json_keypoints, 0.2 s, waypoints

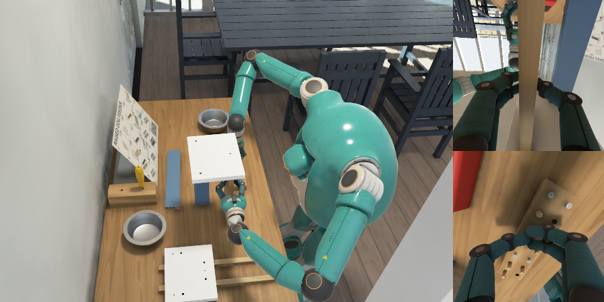R 336 -261 43, 0 0 -100, -87 -49 0, 0, tips 0 -7 128, 12 6 130, -12 5 130. L 397 14 233, 0 -100 1, 100 0 0, 11, tips 0 14 145, 12 -14 146, -12 -14 146. Base. Camera 561 966 1283, -11 -72 -68, -99 12 4
{"right": {"points": [335.8, -260.3, 163.3, 344.5, -255.7, 43.3, 327.0, -265.5, 43.3], "thumb": [0.0, -6.8, 128.4], "index": [11.5, 5.5, 129.8], "middle": [-11.5, 5.2, 130.2]}, "left": {"points": [396.8, 133.9, 231.6, 412.8, 14.0, 232.8, 381.8, 13.9, 232.8], "thumb": [0.0, 14.2, 144.8], "index": [11.5, -14.0, 146.2], "middle": [-11.5, -13.7, 146.4]}, "base": [0.0, 0.0, 0.000]}

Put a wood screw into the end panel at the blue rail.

{"right": {"points": [335.3, -260.3, 162.2, 350.5, -252.2, 42.2, 320.3, -268.7, 42.2], "thumb": [0.0, -17.8, 129.4], "index": [11.5, 16.5, 130.8], "middle": [-11.5, 16.2, 130.2]}, "left": {"points": [396.9, 133.9, 233.7, 407.2, 14.0, 234.7, 386.8, 13.9, 234.8], "thumb": [0.0, -18.9, 124.8], "index": [11.5, 17.8, 127.3], "middle": [-11.5, 17.0, 128.6]}, "base": [-0.4, 0.6, 0.000]}
